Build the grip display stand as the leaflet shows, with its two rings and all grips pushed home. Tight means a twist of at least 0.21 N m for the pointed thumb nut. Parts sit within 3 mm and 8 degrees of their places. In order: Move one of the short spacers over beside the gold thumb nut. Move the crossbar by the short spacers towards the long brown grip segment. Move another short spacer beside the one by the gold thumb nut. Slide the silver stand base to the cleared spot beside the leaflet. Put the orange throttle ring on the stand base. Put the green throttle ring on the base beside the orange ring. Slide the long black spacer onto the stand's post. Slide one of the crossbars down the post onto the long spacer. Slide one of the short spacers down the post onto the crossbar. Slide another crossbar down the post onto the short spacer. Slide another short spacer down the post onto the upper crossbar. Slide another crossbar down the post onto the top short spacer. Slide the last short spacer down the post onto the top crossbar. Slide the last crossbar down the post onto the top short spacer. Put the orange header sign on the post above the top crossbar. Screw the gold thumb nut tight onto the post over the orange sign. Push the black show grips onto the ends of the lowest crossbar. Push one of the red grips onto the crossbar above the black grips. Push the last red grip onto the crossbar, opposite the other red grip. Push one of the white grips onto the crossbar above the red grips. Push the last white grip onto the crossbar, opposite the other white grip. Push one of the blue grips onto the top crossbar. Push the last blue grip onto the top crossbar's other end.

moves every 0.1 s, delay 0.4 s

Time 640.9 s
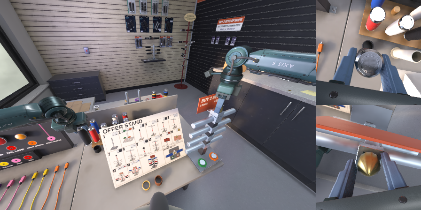C533 R569565342501600500553500585040e611515281 L404599343485591538593500538036e371535260 E501534

R500500500500447500500e500502501
R500500500500447500500
R500499500500448500500
R500500500500448500500
R500501500500451500500
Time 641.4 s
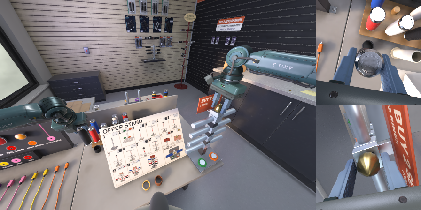C533 R569565342500600500458500591040e612518281 L404599343485591538593500538036e371535260 E501534

R501501500500470500500
R501499500500489500500
Re500496498
hold
R500500500
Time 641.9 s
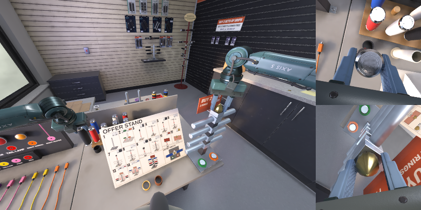C533 R569565342501600500402501521040e612520282 L404599343485591538593500538036e371535260 E501534

R500501500500500500461
hold
hold
hold
R500500500500504500500
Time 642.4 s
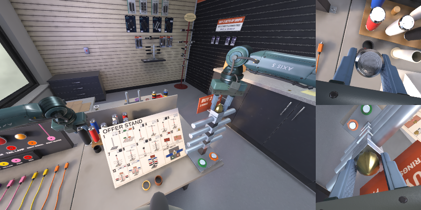C533 R569565342501600500401501517040e612519282 L404599343485591538593500538036e371535260 E501534

R500500500500523500500
R500500500500543500500
R500500500500552500500
R500500500500553500500e499494499
R500500500500553500500
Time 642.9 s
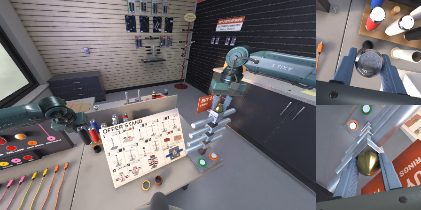C533 R569565342501600500403501523032e612519282 L404599343485591538593500538036e371535260 E501534

R500500500500553500500
R500499500500554500500
R500499500500554500500e498493499
R500499500500553500500
R500499500500553499500
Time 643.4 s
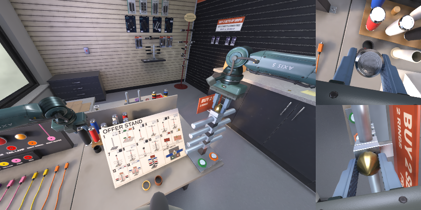C533 R569565342500600500464500593032e612518281 L404599343485591538593500538036e371535260 E501534

R500499500500553499500
R500499500500554500500
R500499500500554500500e498492498
R500499500500554500500
R500499500500553499500
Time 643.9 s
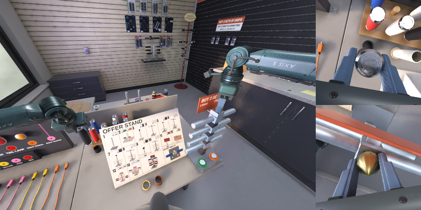C533 R569565342501600500560500580032e612515281 L404599343485591538593500538036e371535260 E501534

R500499500500553499500
R500499500500553499500
R500499500500553499500e497491498
R500499500500554499500
R500499500500553499500
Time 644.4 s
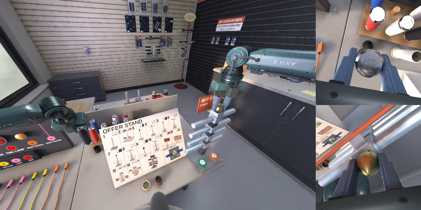C533 R569565342500600500600500491032e611512280 L404599343485591538593500538036e371535260 E501534

R500499500500553499500
R501499500500554500500e496491499
R501499500500554500500
R501499500500553500500
R501499500500553499500
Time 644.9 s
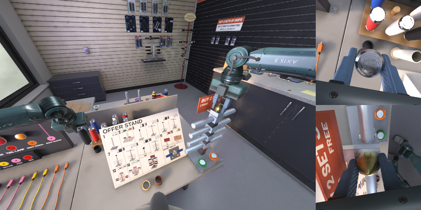C533 R569565342500600500546500411032e610509279 L404599343485591538593500538036e371535260 E501534

R501499500500550499500
R501499500500532500500
hold
hold
hold
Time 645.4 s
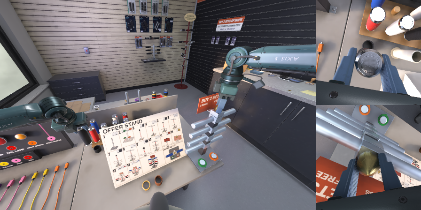C533 R569565342501600500450500413032e608505278 L404599343485591538593500538036e371535260 E501534

R500499500500500500510
R500500500500496500507
R500500499500477500500
R500501499500457500500e502504501
R500501500500449500500
R499500500500447500500
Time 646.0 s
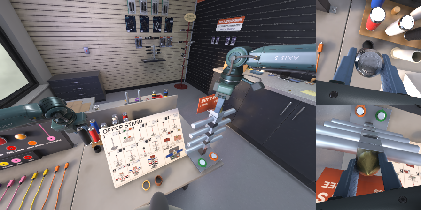C533 R569565342500600500435500424033e608504278 L404599343485591538593500538036e371535260 E501534

R500500500499447500500
R500500500499447500500
R500500500500447501500e503505500
R500500499500446501500
R500500499500446500500
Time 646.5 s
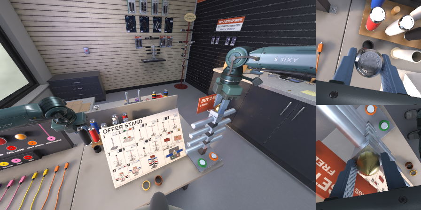C533 R569565342501600500502500400039e609507279 L404599343485591538593500538036e371535260 E501534

R500501500500447500500
R500500500500447501500
R500500500500447501500e501504501
R500500500500447500500
R500500500500447500500
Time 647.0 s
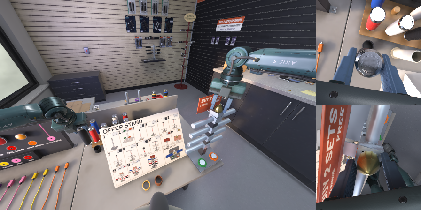C533 R569565342501600500586499449039e610511280 L404599343485591538593500538036e371535260 E501534

R500500500500447501500
R500500500500446501500e502503499
R500500500500446500500
R500499500500447500500
R500500500500447500500
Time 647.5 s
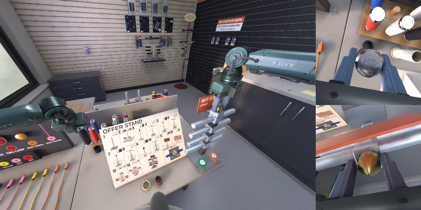C533 R569565342501600500589499545039e611514281 L404599343485591538593500538036e371535260 E501534

R500500500500447501500
R500500500500447501500e501503500
R500500500500447500500
R500500500500446500500
R500501500500446500500
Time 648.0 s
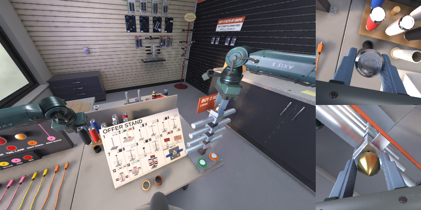C533 R569565342501600500509500600039e612517281 L404599343485591538593500538036e371535260 E501534

R501500500500447500500e501502500
R500500499500451500500
R500500500500469501500
R501500500
hold
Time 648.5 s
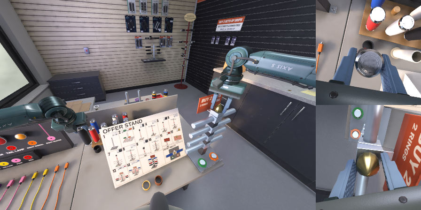C533 R569565342501600500421500561039e612519282 L404599343485591538593500538036e371535260 E501534

hold
R500500500500500499461
hold
R500500500500500500500
hold
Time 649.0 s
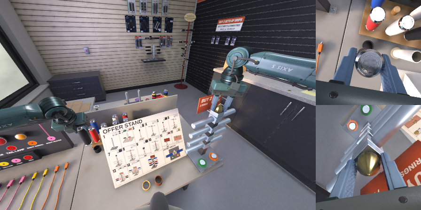C533 R569565342500600500402500518039e613520282 L404599343485591538593500538036e371535260 E501534

R500500500500504500500
R500500500500522500500
R500500500500542500500
R500500500500551500500e499494499
R500500500500553500500
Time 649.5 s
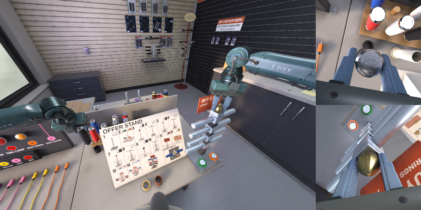C533 R569565342501600500402501518032e613520282 L404599343485591538593500538036e371535260 E501534

R500500500500554500500
R500500500500553499500
R500500500500553499500e498494499
R500500500500553499500
R500499500500553500500
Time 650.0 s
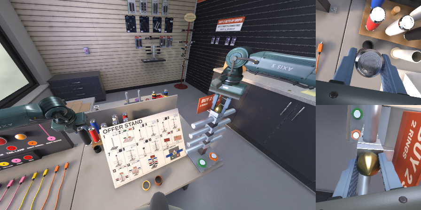C533 R569565342500600500438500579032e612519281 L404599343485591538593500538036e371535260 E501534

R500499500500553500500
R500499500500554500500e498493499
R500499500500554500500
R500499500500553500500
R500499500500553499500
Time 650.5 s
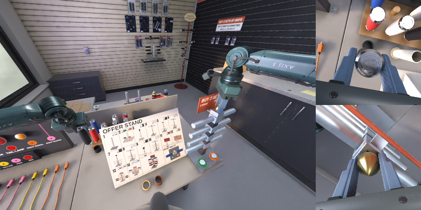C533 R569565342500600500534500594032e612516281 L404599343485591538593500538036e371535260 E501534

R500499500500553499500e497492499
R500499499500553500500
R500499499500554500500
R500499500500553499500
R500499500500553499500e496491499
